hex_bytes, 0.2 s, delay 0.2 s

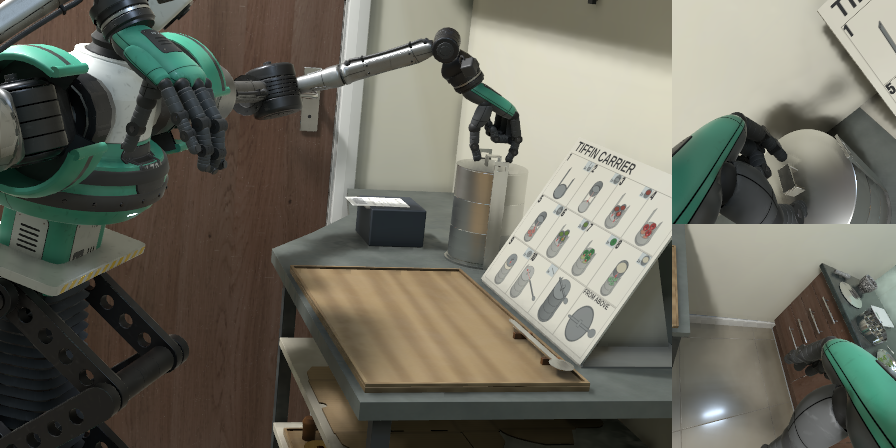R -163 223 1224, -1 100 1, 89 1 -46, 96, tips 15 -12 123, 21 106 124, 4 106 125, -13 107 122, -28 104 102. L 320 332 2045, 2 100 2, -99 2 -14, 29, tips 15 -17 124, 15 -77 126, 6 -44 74, -10 -40 65, -21 -39 60. Base. Camera 535, 2 23 97, 100 -8 0

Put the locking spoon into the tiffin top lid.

8008008008008008000008008008008008008008008008008008008008008008007F98FC720800800800AB8800800800800800800800800800800800800800800800800800800
